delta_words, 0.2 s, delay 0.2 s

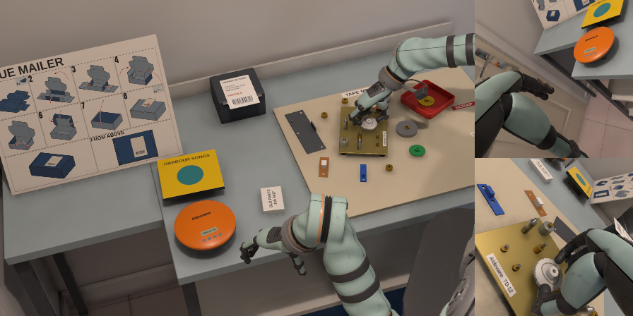R 221 1179 1245, 0 100 -1, -98 0 -18, 22, tips 14 16 91, 14 61 92, 5 38 53. L -16 1028 740, 0 100 0, 92 0 -40, 81, tips 13 10 103, 18 -89 104, 3 -89 105. Base. Camera 1222, -6 71 70, 100 8 0

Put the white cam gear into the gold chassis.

R left 1 down 2 near 1 tipnear 4 close 15t500509498i501491497m500500500 L right 0 tipaway 0 B500500500
